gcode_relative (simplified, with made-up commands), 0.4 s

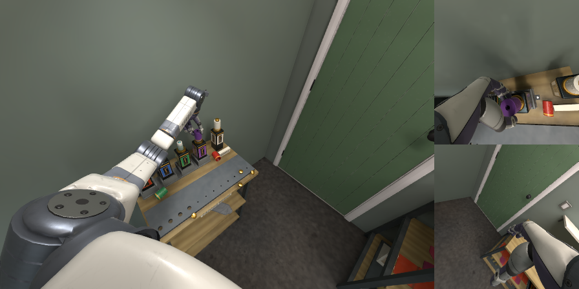R 427 -455 392, 0 0 -100, 100 0 0, 96, tips 15 -12 123, 21 106 124, 4 106 125, -13 107 122, -28 104 102. L 607 478 235, 3 -38 -93, 8 -92 38, 38, tips 15 -16 125, 23 -70 126, 6 -69 126, -10 -40 66, -22 -39 59. Base. Head 32 44. Camera 120 44 765, 61 38 -69, 53 -85 0

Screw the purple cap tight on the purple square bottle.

T2 G91 G1 X1.6 Y0.4 Z-0.5 A0.1 B0.1 C-28.8 S19.8
T2 M100 (thumb) 1.6 -26.7 -8.5
T2 M100 (index) -1.9 14.4 -3.5
T2 M100 (middle) -0.9 13.7 -4.7
T2 M100 (ring) 0.1 -0.1 -4.4
T2 M100 (little) 1.1 -0.3 -3.6
